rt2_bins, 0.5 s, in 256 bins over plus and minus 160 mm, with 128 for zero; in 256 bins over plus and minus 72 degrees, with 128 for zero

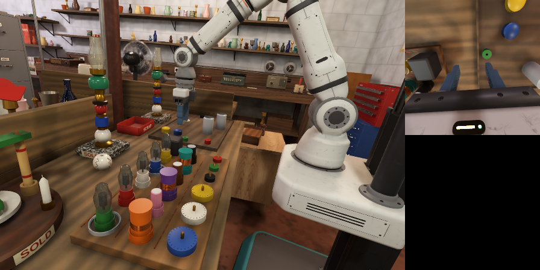R 544 71 113, -1 0 -100, 18 -98 0, 50. Camera 167 747 340, 37 -86 -35, -90 -42 9

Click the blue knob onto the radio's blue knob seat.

0 174 71 97 128 128 128 140
